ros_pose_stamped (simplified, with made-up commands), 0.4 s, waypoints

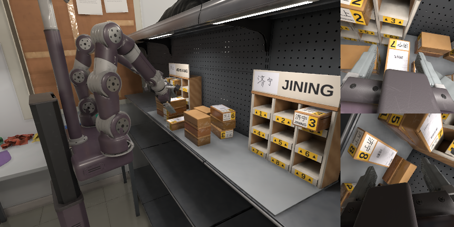R 435 -61 145, 64 24 -73, 52 57 64, 91. L 499 59 213, 79 -13 -60, -17 -99 0, 79. Base. Camera -146 -903 423, 53 79 -31, 82 -57 -6
right_pose: {position: {x: 0.4351, y: -0.0611, z: 0.1450}, orientation: {x: 0.384, y: 0.847, z: 0.260, w: 0.260}}
right_gripper: {position: 0.0911}
left_pose: {position: {x: 0.4985, y: 0.0591, z: 0.2126}, orientation: {x: 0.890, y: -0.075, z: 0.448, w: 0.035}}
left_gripper: {position: 0.0790}
base: {forward: 0.0000, left: 0.0000, turn_left: 0.000}

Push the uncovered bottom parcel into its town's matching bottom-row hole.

right_pose: {position: {x: 0.3859, y: -0.0443, z: 0.0936}, orientation: {x: 0.115, y: 0.928, z: 0.036, w: 0.353}}
left_pose: {position: {x: 0.4971, y: 0.0579, z: 0.2131}, orientation: {x: 0.890, y: -0.075, z: 0.448, w: 0.035}}
